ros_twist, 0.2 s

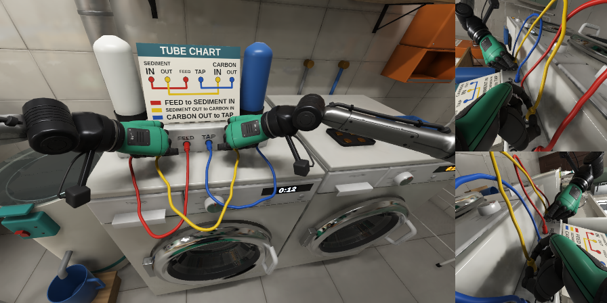R 594 -131 28, 65 0 -76, 0 100 0, 3, tips 19 33 106, 19 58 108, 6 45 62, -10 43 56, -22 42 51. L 593 67 28, 67 -1 -74, 1 100 0, 3, tips 20 -34 106, 20 -58 109, 6 -45 63, -10 -43 56, -22 -42 51. Base. Camera 218 -20 320, 76 -19 -62, -20 -98 6

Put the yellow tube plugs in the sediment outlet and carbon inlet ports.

right_twist: {linear: {x: 0.011, y: 0.000, z: 0.003}, angular: {x: 0.00, y: -0.11, z: 0.00}}
right_gripper: {position: 0.000}
right_thumb: {thumb_x: 0.000, thumb_y: 0.000, thumb_z: 0.000}
right_index: {index_x: 0.000, index_y: 0.000, index_z: 0.000}
right_middle: {middle_x: 0.000, middle_y: 0.000, middle_z: 0.000}
right_ring: {ring_x: 0.000, ring_y: 0.000, ring_z: 0.000}
right_little: {little_x: 0.000, little_y: 0.000, little_z: 0.000}
left_twist: {linear: {x: 0.011, y: 0.000, z: 0.006}, angular: {x: 0.00, y: -0.08, z: -0.01}}
left_gripper: {position: 0.000}
left_thumb: {thumb_x: 0.000, thumb_y: 0.000, thumb_z: 0.000}
left_index: {index_x: 0.000, index_y: 0.000, index_z: 0.000}
left_middle: {middle_x: 0.000, middle_y: 0.000, middle_z: 0.000}
left_ring: {ring_x: 0.000, ring_y: 0.000, ring_z: 0.000}
left_little: {little_x: 0.000, little_y: 0.000, little_z: 0.000}
cmd_vel: {linear: {x: 0.000, y: 0.000}, angular: {z: 0.00}}
